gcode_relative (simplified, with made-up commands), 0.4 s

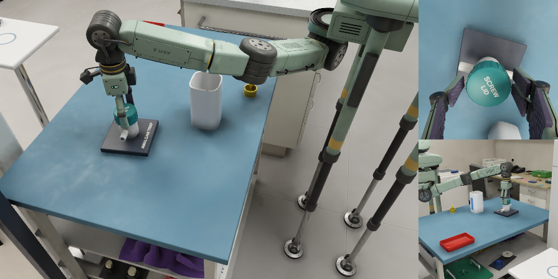R 674 477 103, 0 -1 -100, 50 -87 0, 73. Base. Camera 183 1042 748, 27 -63 -73, -92 -39 0

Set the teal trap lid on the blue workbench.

G91 G1 X0.0 Y0.0 Z0.0 A0.0 B0.0 C-1.5 S33.1
